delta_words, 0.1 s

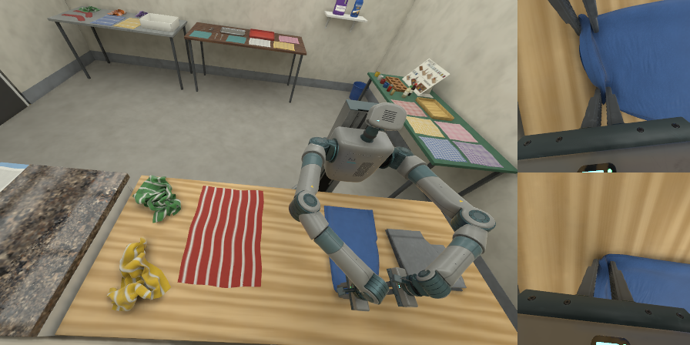R 465 936 121, 6 99 9, 5 -9 99, 24. L 609 933 128, -26 97 5, 6 -3 100, 10. Base. Camera 1752, 8 77 63, 99 -11 0

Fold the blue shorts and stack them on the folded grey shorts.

R down 4 away 7 tipaway 2 close 5 L down 2 tipaway 0 close 4
